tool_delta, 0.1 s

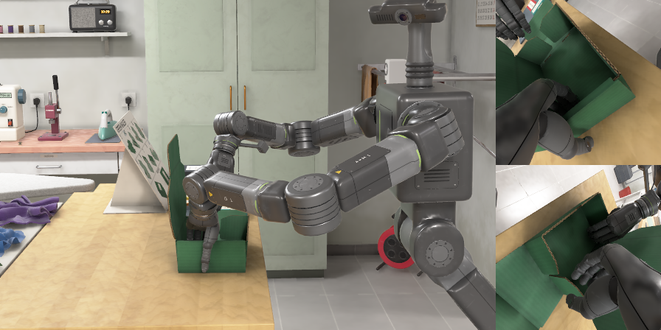R -94 481 1990, -37 92 9, 13 14 -98, 23, tips 15 28 124, 21 66 126, 4 66 125, -13 66 122, -27 68 109. L -101 560 1747, -11 99 -11, -4 -11 -99, 44, tips 15 -16 125, 21 -74 124, 4 -77 125, -12 -77 122, -27 -79 110. Base. Camera 581, 0 19 98, 100 1 0

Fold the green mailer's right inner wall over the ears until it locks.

R507479496486510502502t500498500i500500500m500501500r501501500l500501500 L502502509499500500502t500499500i500497501m500500500r500500500l500500500 B500500500
